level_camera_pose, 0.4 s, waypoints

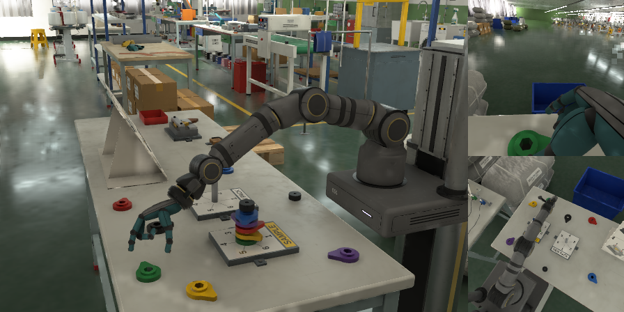R -182 527 925, -6 77 -64, -99 1 10, 46, tips 12 -1 104, 13 80 106, 5 36 62. Base. Camera 585, 0 32 95, 100 0 0
R454632481494577436401501510046t500500500i500500500m500500500 B500500500

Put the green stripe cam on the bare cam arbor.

R454644477493577436401500511046i500500499
